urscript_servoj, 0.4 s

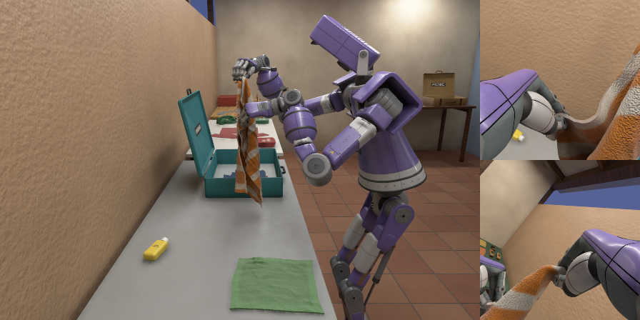R joints 78 28 -12 98 88 -73 -18, 521 -83 601, 35 62 -70, 29 64 71, 0, tips 16 46 121, 19 61 126, 4 57 124, -13 52 122. L joints 59 18 -38 130 3 -93 90, 516 17 451, 56 -56 -61, -81 -52 -27, 0, tips 14 -40 125, 21 -51 126, 2 -49 125, -12 -47 121. Torso joints 506. Base. Camera 475 1388 683, 4 -96 -28, -100 -3 -2
servoj([1.3606, 0.4908, -0.2025, 1.7133, 1.5365, -1.2771, -0.3168]) # right
rq_move(255) # right
set_thumb([0.016, 0.046, 0.121]) # right
set_index([0.019, 0.061, 0.126]) # right
set_middle([0.004, 0.057, 0.124]) # right
set_ring([-0.013, 0.052, 0.122]) # right
servoj([1.0342, 0.3142, -0.6549, 2.2638, 0.0494, -1.6163, 1.5785]) # left
rq_move(255) # left
set_thumb([0.014, -0.040, 0.125]) # left
set_index([0.021, -0.051, 0.126]) # left
set_middle([0.002, -0.049, 0.125]) # left
set_ring([-0.012, -0.047, 0.121]) # left
set_torso([0.506])
set_base([0.000, 0.000, 0.0000])

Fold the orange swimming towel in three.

servoj([1.2597, 0.5688, -0.2097, 1.9700, 1.2831, -1.1998, -0.0226]) # right
set_thumb([0.019, 0.070, 0.108]) # right
set_index([0.020, 0.038, 0.116]) # right
set_middle([0.005, 0.049, 0.120]) # right
servoj([1.1323, 0.3719, -0.6918, 2.3129, 0.0808, -1.7080, 1.4600]) # left
set_thumb([0.019, -0.077, 0.105]) # left
set_index([0.018, -0.028, 0.114]) # left
set_middle([0.005, -0.039, 0.120]) # left
set_ring([-0.012, -0.047, 0.122]) # left
set_base([0.000, 0.000, 0.0001])
